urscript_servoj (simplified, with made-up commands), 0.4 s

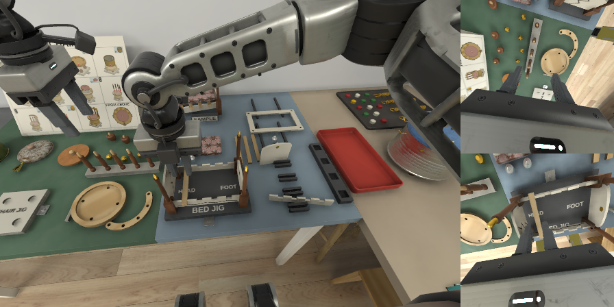R joints 105 0 -107 91 -75 73 87, 374 73 109, 0 0 -100, -1 -100 0, 21. L joints 116 53 -109 98 -74 90 -47, 450 266 207, 0 0 -100, -100 1 0, 59. Torso joints 374. Base. Head -6 49. Camera 118 -9 444, 66 -7 -75, -11 -99 0
right: servoj([1.8296, -0.0044, -1.8753, 1.5921, -1.3070, 1.2705, 1.5241])
right: rq_move(207)
left: servoj([2.0306, 0.9261, -1.8975, 1.7189, -1.2925, 1.5774, -0.8288])
left: rq_move(118)
set_torso([0.374])
set_base([0.000, 0.000, 0.0000])
set_head([-0.1117, 0.8505])

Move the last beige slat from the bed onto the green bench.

right: servoj([1.7811, -0.0175, -1.9164, 1.5822, -1.3514, 1.2270, 1.5324])
set_base([0.000, 0.000, 0.0003])
